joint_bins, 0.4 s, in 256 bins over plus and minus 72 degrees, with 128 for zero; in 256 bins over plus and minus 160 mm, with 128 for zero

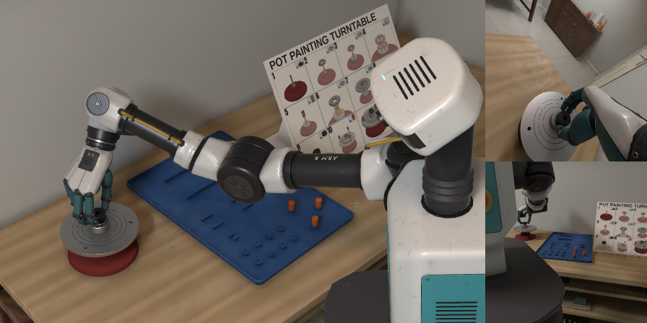R joints 69 20 46 47 -101 -73, 643 -324 850, 0 0 -100, 36 93 0, 30, tips 15 24 124, 24 69 125, 6 69 125, -10 40 66, -22 39 59. Torso joints 245. Base. Camera 227 850 1930, 8 -78 -62, -99 -10 0

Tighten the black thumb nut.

113 130 154 128 135 157 32 129 135 126 128 125 127 128 125 127 128 128 126 128 128 127 128 128 128 128
